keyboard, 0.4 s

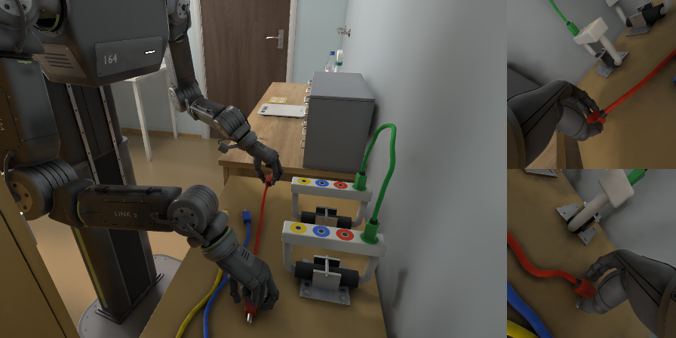R -3 464 346, -2 98 -17, 98 -2 -21, 37, tips 12 15 104, 20 64 105, 5 64 105, -8 34 55, -18 33 50. L 47 437 721, 16 99 -4, -92 17 36, 15, tips 12 -25 104, 19 -52 105, 5 -52 105, -8 -35 47, -18 -35 43. Base. Camera 1246, 0 49 87, 100 0 0

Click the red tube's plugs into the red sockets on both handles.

R> f3 w2 x15 thumb 0 7 0 index 0 -7 0 middle 0 -7 0 L> x15
